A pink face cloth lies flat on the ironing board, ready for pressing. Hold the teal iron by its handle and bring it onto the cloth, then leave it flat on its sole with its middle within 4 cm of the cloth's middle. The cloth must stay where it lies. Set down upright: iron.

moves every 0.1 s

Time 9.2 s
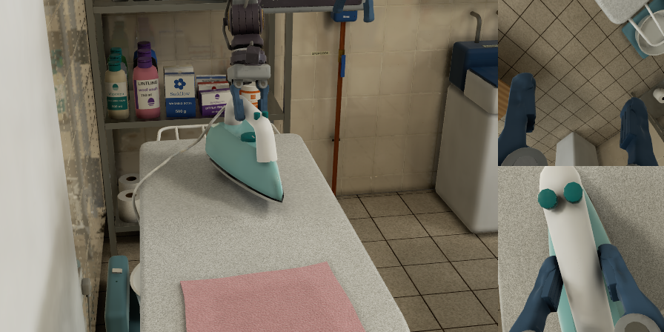C525 R500617552505590456407488465028e485532625 L554582610491600501435493576072e595512658

R492463488
R493475489
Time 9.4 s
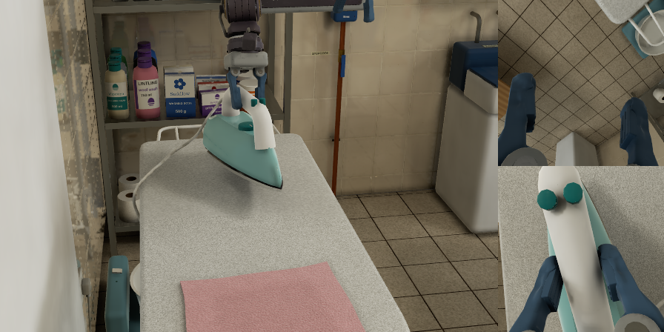C525 R499611550506590456407489465028e483530626 L554582610491600501435493576072e596512658

hold
hold
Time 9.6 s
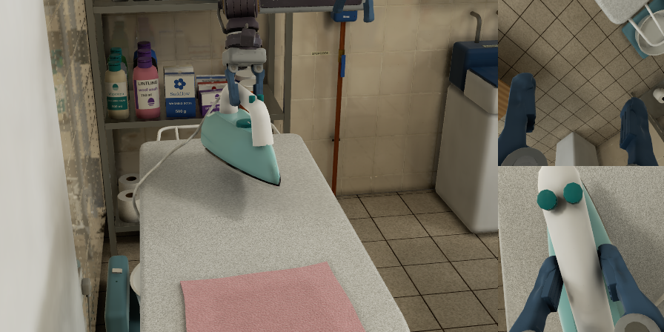C525 R498608549505590456407488466028e483530626 L554582610491600501435493576072e596512658

hold
hold
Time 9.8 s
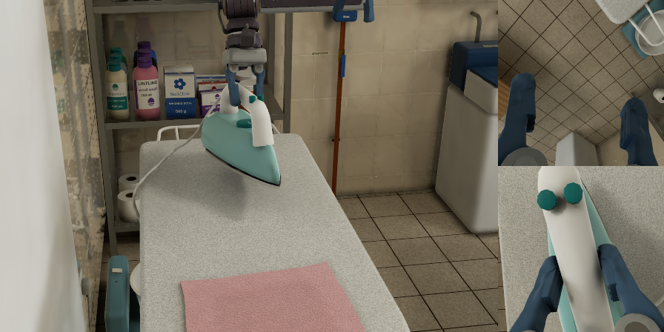C525 R498609549505590456407488466028e483530626 L554582610491600501435493576072e596512658

hold
B505500500
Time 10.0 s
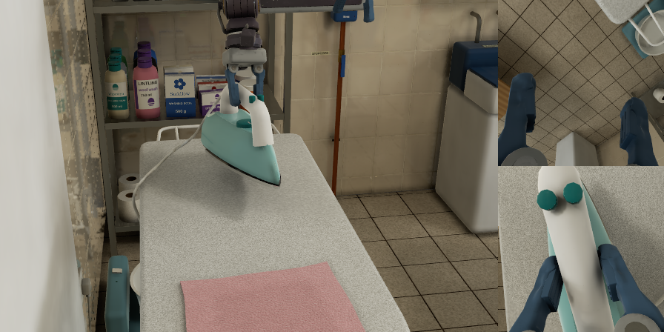C525 R498609549505590456407489466028e483530626 L554582610491600501435493576072e595512658

B513500500
B523499500
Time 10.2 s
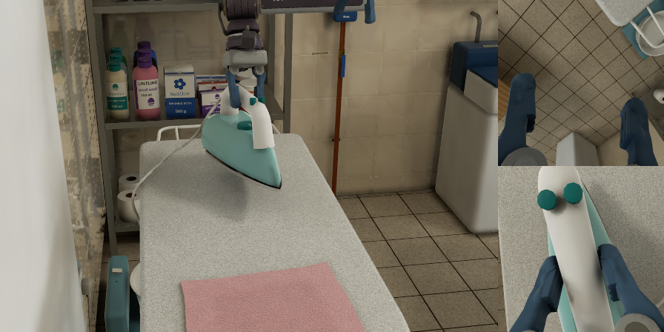C525 R499609546505590456407489466028e484530624 L555582607491600501435493576072e596512656

R500494497 B533499500
R499495498 B542499500
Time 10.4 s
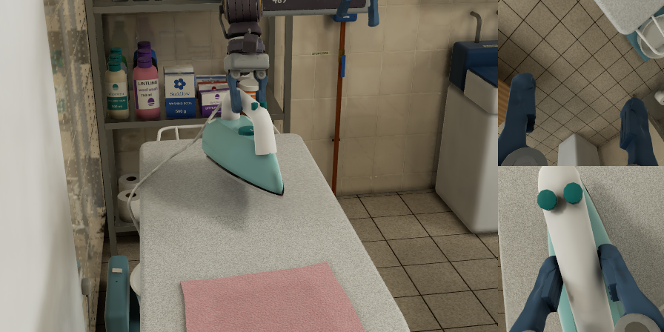C525 R500609538505590456407489466028e484530617 L556582599491600501435493576072e597512649

B550499500
R500496498 B557498500
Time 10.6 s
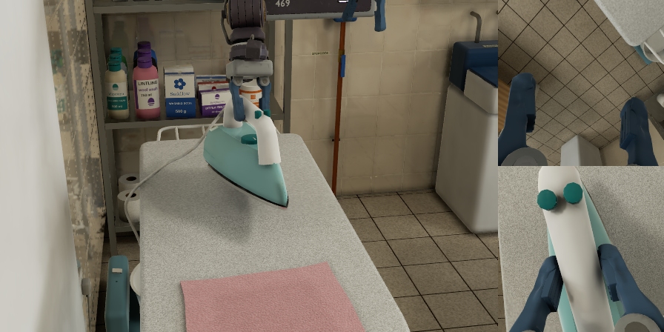C525 R501609529505590456407489466028e486530607 L557582591491600501435493576072e598512638

R500496498499500500500 B562498500
B565498500
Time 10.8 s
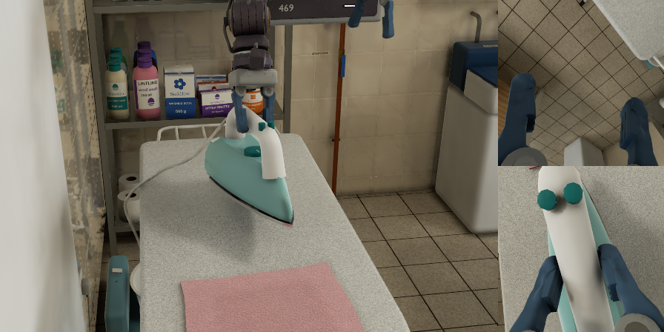C525 R503608512505589455407488466028e487530593 L559582574491600501435493576072e600512625

B567499499
B567499499
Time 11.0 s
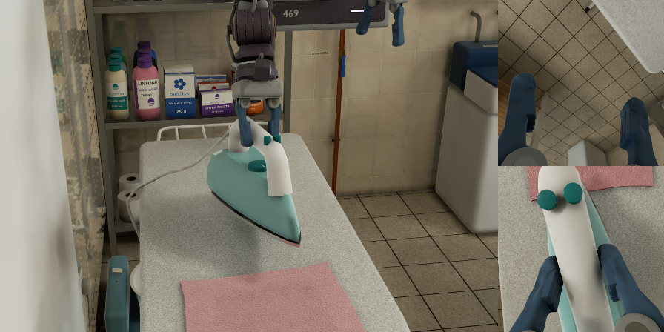C525 R504609497505589455407488466028e489530579 L561582559491600501435493576072e601512610

B566498500
B564498500
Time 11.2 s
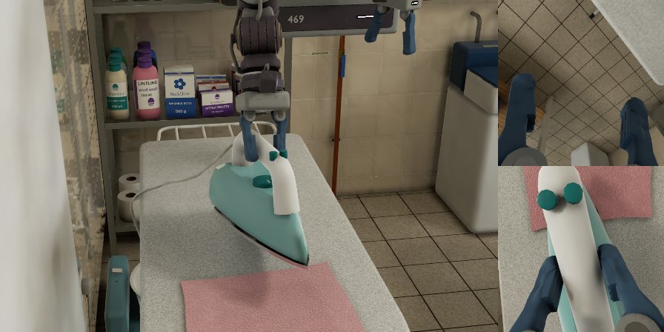C525 R506609483505589455407488466028e491530564 L562582544491600501435493576072e603512595

B560498500
B554499500
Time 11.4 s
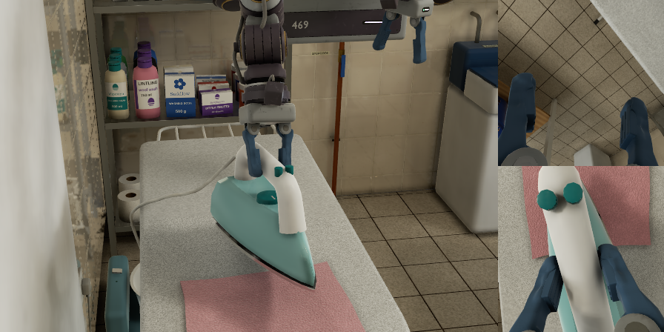C525 R508608470505589455407488466028e493530551 L564582531491600501435493576072e605512582

B547499500
B540499500
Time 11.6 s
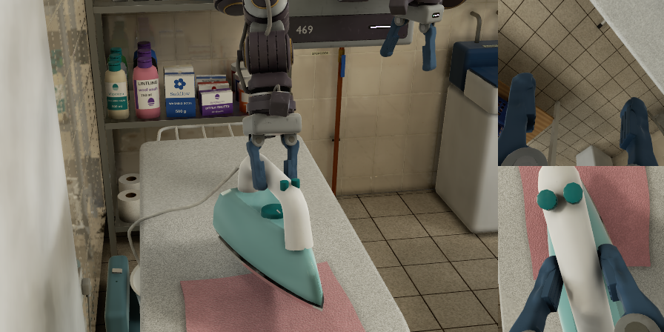C525 R509608460505589455407488466028e494530540 L565582521491600501435493576072e606512571

B531499500
B521499500
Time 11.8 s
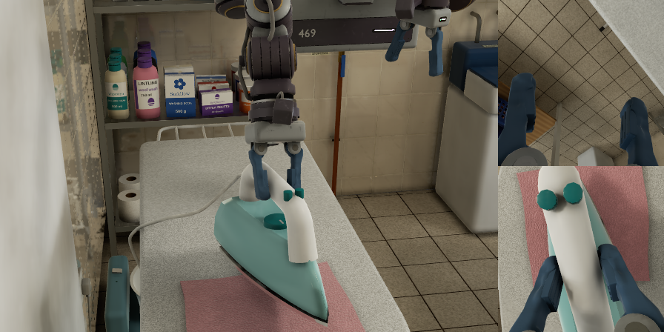C525 R510608453505589455407488466028e495530533 L566582515491600501435493576072e607512564

B511500500
hold
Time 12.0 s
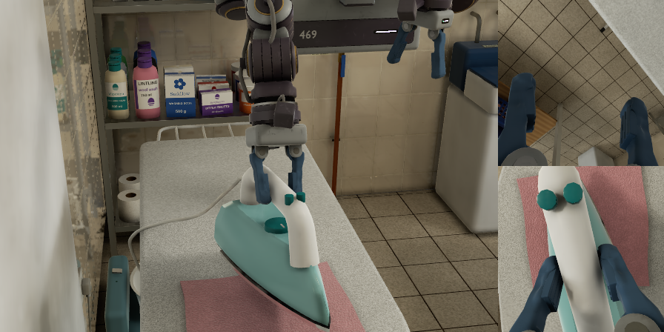C525 R510608452505589455407488466028e495530530 L566582513491600501435493576072e607512561

hold
hold
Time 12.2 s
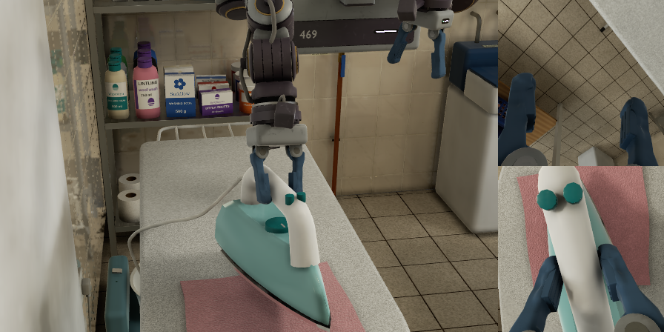C525 R510609453505589456407488466028e495530530 L566582514491600501435493576072e607512561

hold
hold
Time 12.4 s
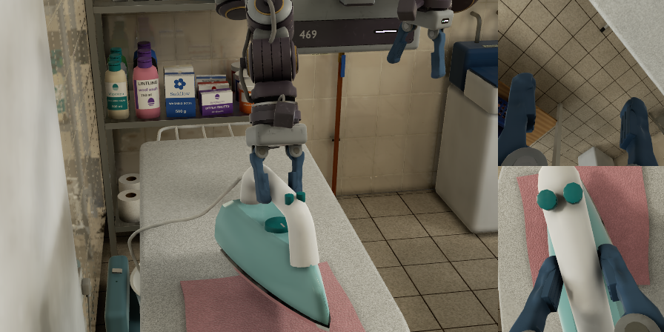C525 R510609452505589455407488466028e495530530 L566582514491600501435493576072e607512561

R500496499499500500500
hold
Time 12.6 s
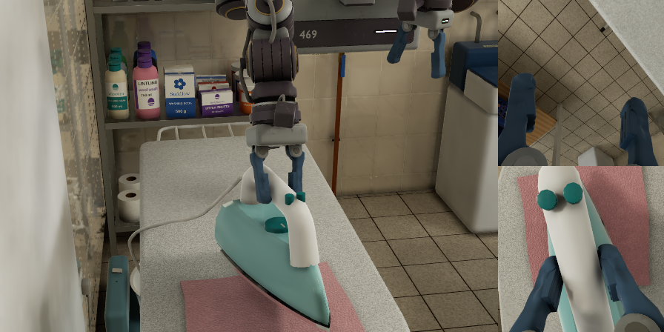C525 R510609452505589455407488466028e495530530 L566582514491600501435493576072e607512561

hold
hold
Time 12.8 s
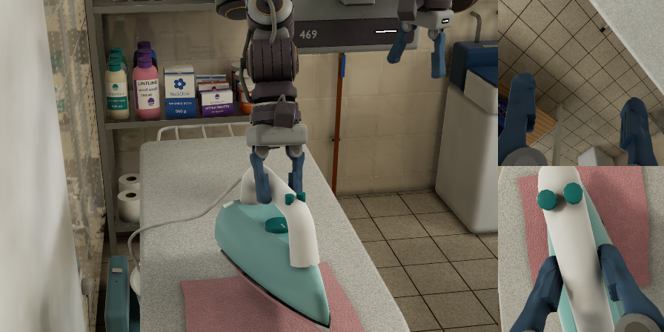C525 R510609452505589455407488466028e495530530 L566582514491600501435493576072e607512561

hold
hold
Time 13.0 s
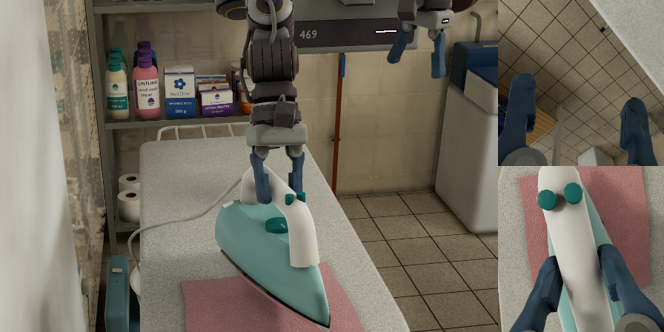C525 R510609452505589455407488466028e495530530 L566582514491600501435493576072e607512561

R493502497
R488509494
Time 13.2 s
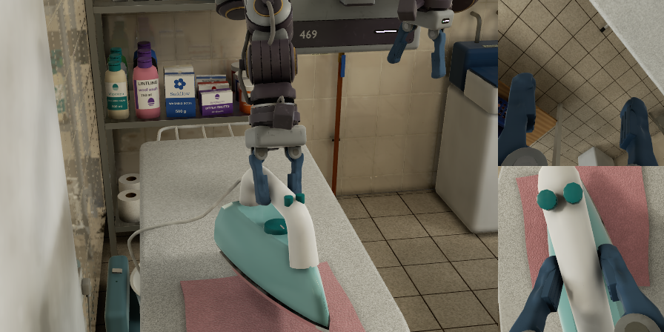C525 R509610452505589455407488466028e495530530 L566582514491600501435493576072e607512561

R487516494
R491518495
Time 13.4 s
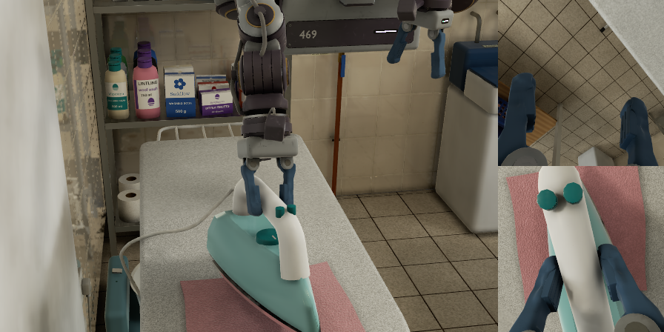C525 R507612451505589455407488466028e494533528 L566582514491600501435493576072e607512561

R495516498
R497513499
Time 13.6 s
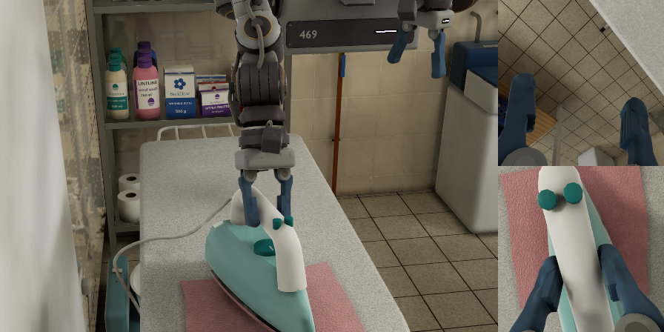C525 R506617450505589455407488466028e493535527 L566582514491600501435493576072e607512561

R499510499
R500508499
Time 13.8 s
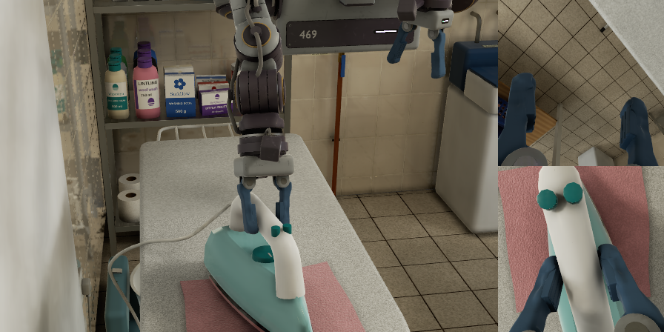C525 R506620450505589455407488466028e493537526 L566582514491600501435493576072e607512561

R501506496
R502503493
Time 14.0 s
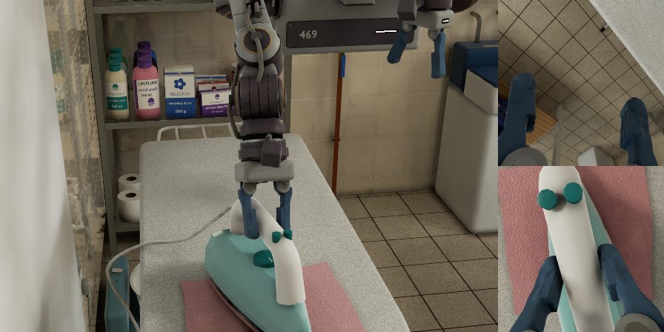C525 R506621450505589455407488466028e494538526 L566582514491600501435493576072e607512561

R503503491
R504502490
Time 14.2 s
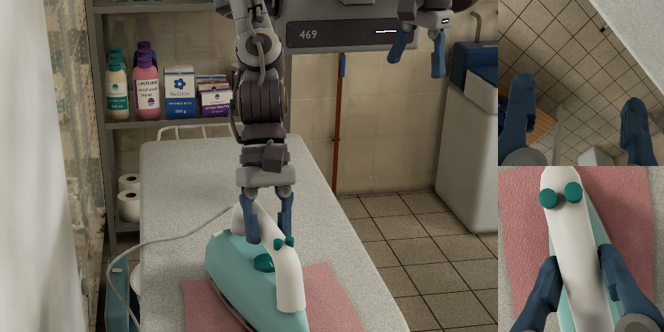C525 R507622448505589456407488466028e494540525 L566582514491600501435493576072e607512561

R503501493
R501500496
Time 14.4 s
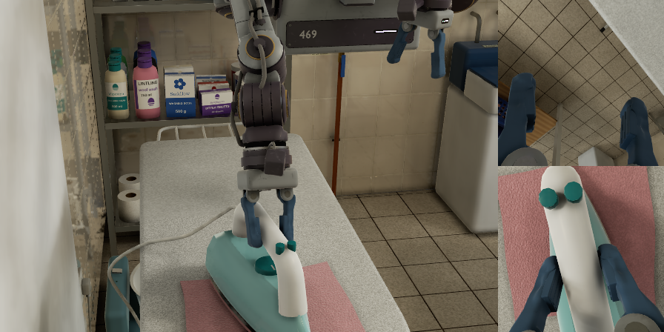C525 R507622447505589455407488466028e495542524 L566582514491600501435493576072e607512561

hold
hold
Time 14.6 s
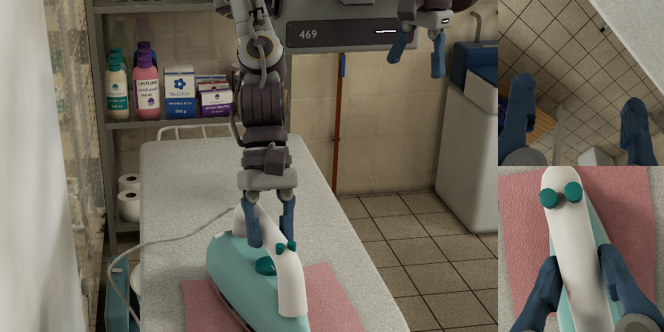C525 R507622447505589455407488466028e495542524 L566582514491600501435493576072e607512561

hold
hold
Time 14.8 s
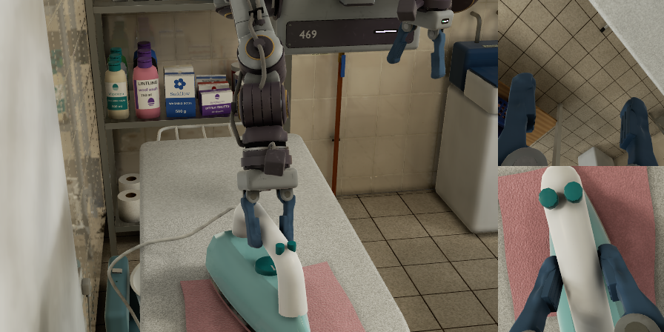C525 R507622447505589455407488466028e495542524 L566582514491600501435493576072e607512561

R500496500
hold
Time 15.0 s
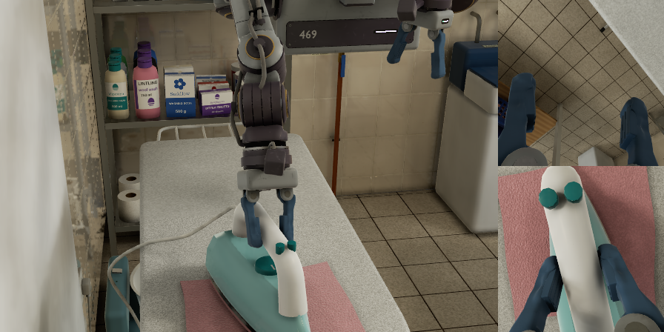C525 R507622447505589455407488466028e495542524 L566582514491600501435493576072e607512561

hold
hold
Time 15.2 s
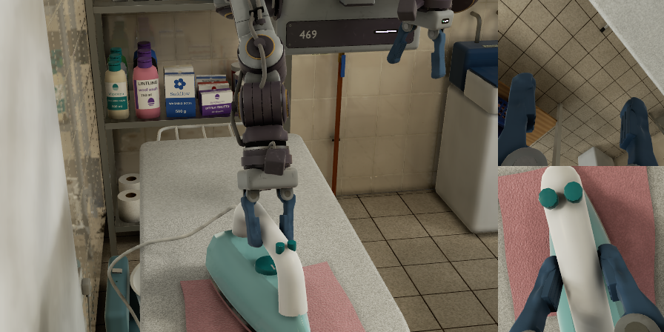C525 R507622447505589455407488466028e495542524 L566582514491600501435493576072e607513561

hold
hold
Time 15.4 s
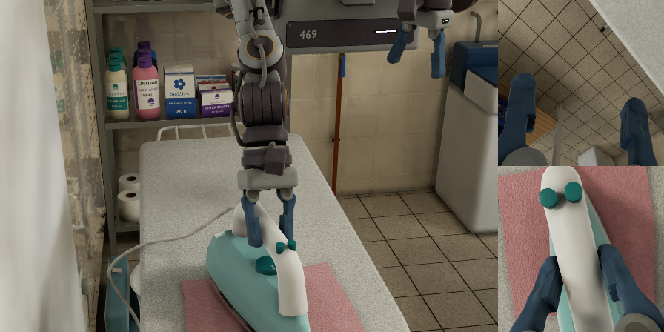C525 R507622447505589455407488466028e495542524 L566582514491600501435493576072e607512561

hold
hold
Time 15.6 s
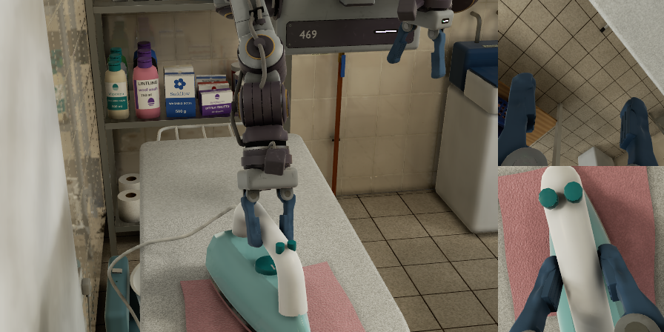C525 R507622447505589455407488466028e495542524 L566582514491600501435493576072e607512561

R500500499500500500512
hold
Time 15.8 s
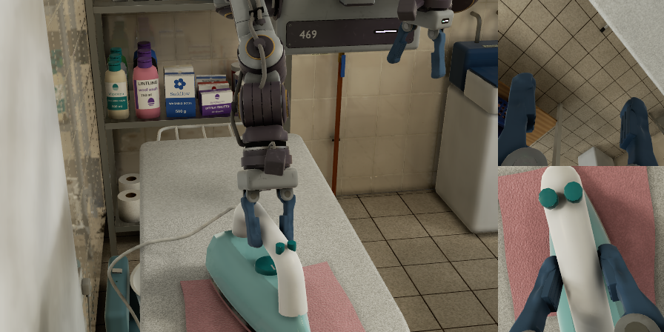C525 R507622447505589455407488466028e495542524 L566582514491600501435493576072e607512561

hold
hold
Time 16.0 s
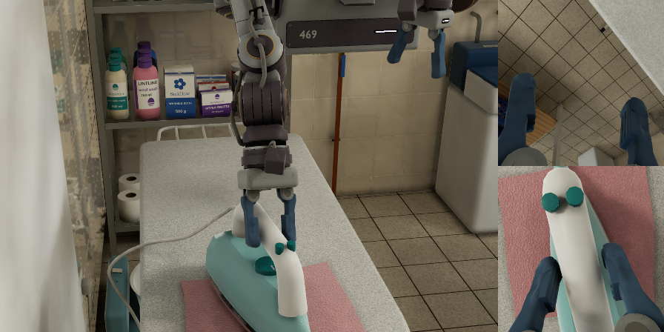C525 R507622446505589455407488466039e495542524 L566582513491600501435493576072e607512561

hold
hold
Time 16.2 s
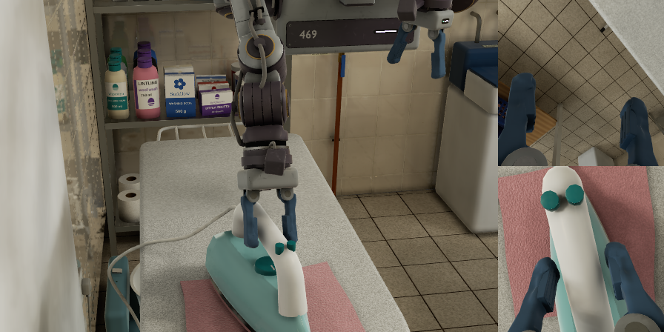C525 R507622447505589455407488466040e495542524 L566582514491600501435493576072e607512561

R500499501500500500532
R499491505
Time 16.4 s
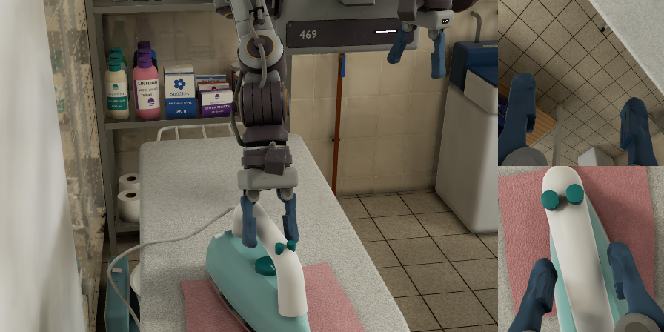C525 R507622447505589455407488466048e495542524 L566582513491600501435493576072e607512561

R498480511
R497467519
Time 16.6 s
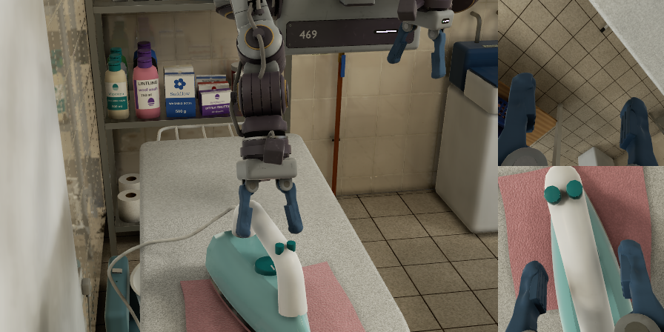C525 R507618449505589455407488466065e494539526 L566582513491600501435493576072e607512561

R497458525
R497454529
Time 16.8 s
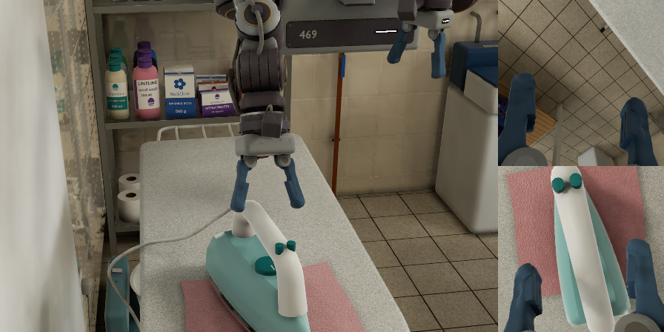C525 R506610454505589454407488466072e492531529 L566582513491600501435493576072e607512561

R497454531
R497459530
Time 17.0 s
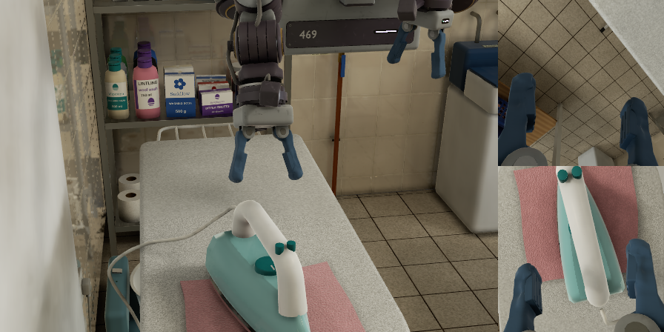C525 R506602459505589454407488466072e490523535 L566582513491600501435493576072e607512561

R497467526
R498479517
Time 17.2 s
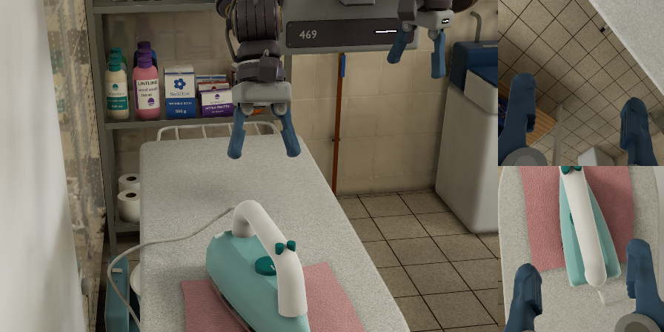C525 R505596464505589454407488466072e488517540 L566582514491600501435493576072e607513561

hold
hold
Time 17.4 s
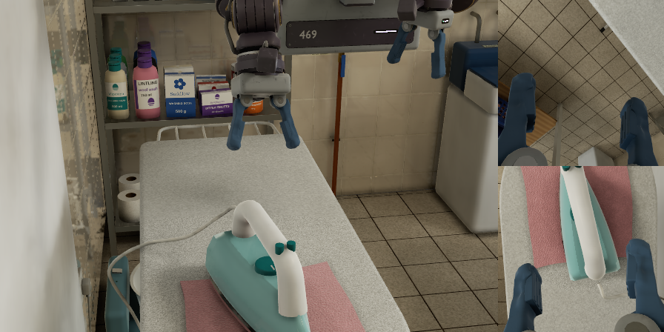C525 R505595465505589455407488466072e488516542 L566582513491600501435493576072e607512561

R500500501501500500500
hold
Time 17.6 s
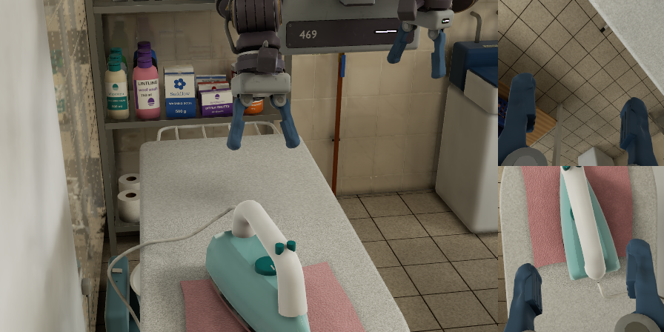C525 R505595465505589455407488466072e488516542 L566582513491600501435493576072e607512561

R500500500
hold
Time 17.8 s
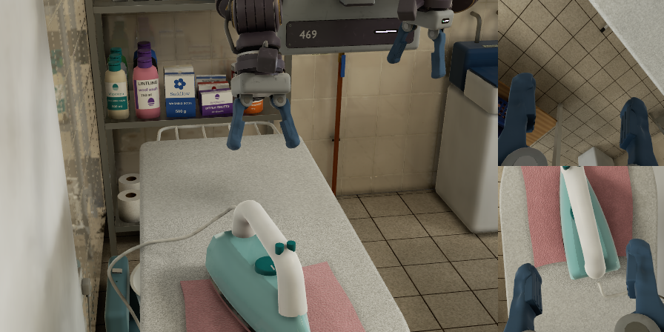C525 R505595465505589455407488466072e488516542 L566582514491600501435493576072e607512561

hold
hold
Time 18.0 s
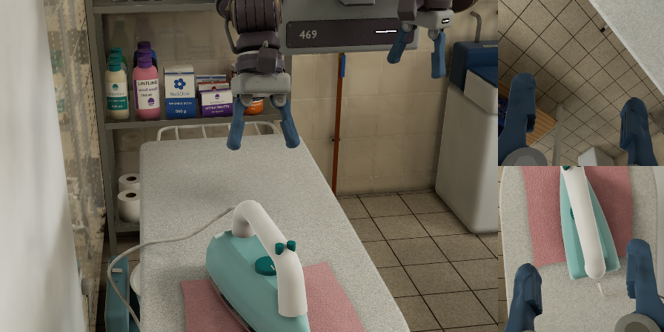C525 R505595465505589455407488466072e488516542 L566582513491600501435493576072e607512561

hold
hold
